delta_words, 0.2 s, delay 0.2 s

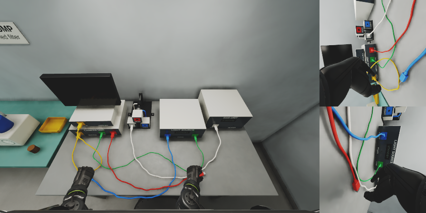R 199 684 141, 75 64 18, -24 0 97, 17, tips 13 19 105, 13 61 106, 5 37 62, -8 34 55, -18 33 50. L -348 630 126, -67 68 29, -38 2 -92, 15, tips 13 -20 104, 12 -58 105, 5 -36 62, -8 -34 56, -18 -33 50. Base. Head 0 50. Camera 1589, 0 76 65, 100 0 0

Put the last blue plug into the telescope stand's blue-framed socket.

R right 0 open 1t500500500i500500500m500500500r500500500l500500500 L left 11 down 53 near 2 cw 1 tipleft 3 open 1t500500500i500500500m499500500r500500500l500501500 B500500500
